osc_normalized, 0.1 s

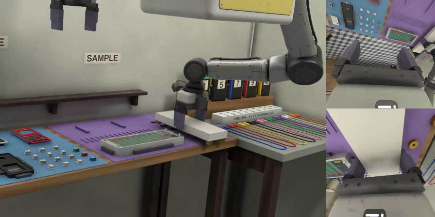R 329 -352 42, 4 0 -100, -8 -100 0, 84. L 420 52 333, 0 0 -100, 0 -100 0, 94. Base. Camera -563 778 405, 65 -73 -22, -73 -68 9

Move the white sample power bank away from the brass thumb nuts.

[0.030, 0.032, 0.074, 0.000, 0.000, -0.069, -0.57, 0.000, 0.000, 0.000, 0.000, 0.000, 0.000, -1.00, 0.000, 0.000, 0.000]
